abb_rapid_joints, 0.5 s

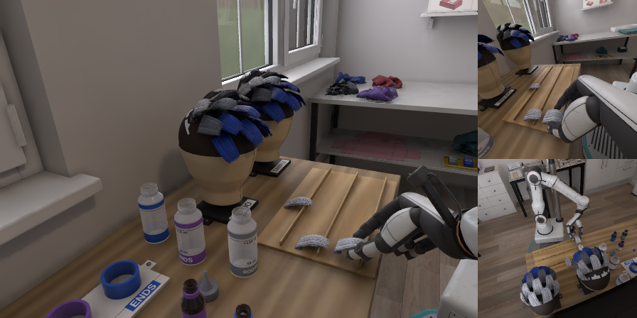R joints -85 -1 132 -79 102 163, 313 293 50, 67 18 -72, 27 -96 0, 16, tips 21 40 176, 22 93 178, 9 62 102, -14 57 90, -30 56 81. Torso joints 240. Base. Camera 106 798 449, 66 -64 -39, -71 -70 -4
MoveAbsJ [-85.1,-0.7,131.6,-78.7,102.0,163.4], vmax, fine, tool0;
g_MoveTo 16.4;
Set_thumb [21.3,40.1,176.4];
Set_index [21.7,93.4,177.9];
Set_middle [9.3,62.1,101.7];
Set_ring [-13.8,57.0,90.3];
Set_little [-29.9,55.6,81.2];
Set_torso [240.0];
Set_base [0.0,0.0,0.0];

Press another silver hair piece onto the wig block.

MoveAbsJ [-85.0,-4.6,129.1,-81.4,108.2,155.7], vmax, fine, tool0;
g_MoveTo 1.2;
Set_thumb [22.2,54.3,173.1];
Set_index [23.6,79.7,175.1];
Set_middle [9.4,62.2,94.4];
Set_ring [-13.7,58.0,83.6];
Set_little [-29.7,57.5,75.6];
Set_base [0.1,0.0,0.0];
